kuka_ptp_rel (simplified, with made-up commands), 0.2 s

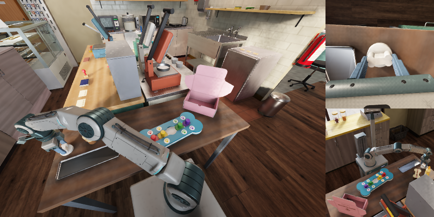R joints -41 60 25 51 -23 73 -36, 495 532 39, 0 0 -100, 99 12 0, 54. Torso joints 586. Base. Camera 0 119 638, 66 -28 -69, -39 -92 0

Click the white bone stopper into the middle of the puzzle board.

PTP_REL {A1 0.32, A2 -2.42, A3 0.34, A4 -0.49, A5 0.64, A6 2.81, A7 -0.49}
GRIP(43.7)
